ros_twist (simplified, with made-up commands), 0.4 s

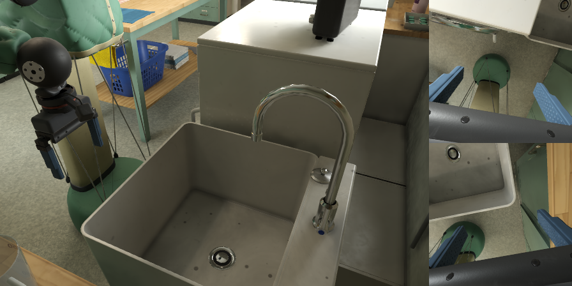R 625 -628 1070, 6 0 -100, 2 -100 0, 110. L 543 -2 1284, 0 0 -100, 0 -100 0, 110. Camera 1124 -1001 1507, -35 73 -59, 90 43 0

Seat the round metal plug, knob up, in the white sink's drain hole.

right_twist: {linear: {x: -0.010, y: 0.007, z: -0.068}, angular: {x: -0.03, y: -0.33, z: 0.14}}
right_gripper: {position: 0.110}
left_twist: {linear: {x: -0.001, y: -0.002, z: 0.001}, angular: {x: 0.00, y: 0.00, z: 0.00}}
left_gripper: {position: 0.110}
